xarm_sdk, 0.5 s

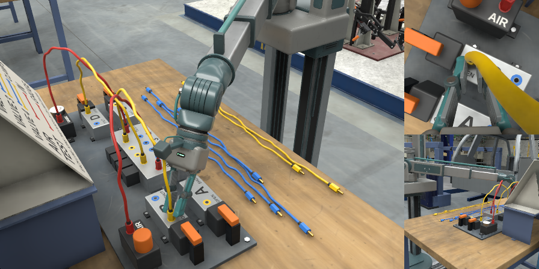R 805 603 76, 47 24 -85, 46 -89 0, 12. Camera 1053 1131 633, -43 -71 -55, -85 53 -3
arm.set_servo_cartesian([805.0, 603.4, 75.7, -179.7, -31.8, 27.0])
arm.set_gripper_position(104)

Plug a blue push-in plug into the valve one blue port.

arm.set_servo_cartesian([791.7, 597.5, 84.9, -179.6, -30.3, 27.0])
arm.set_gripper_position(237)
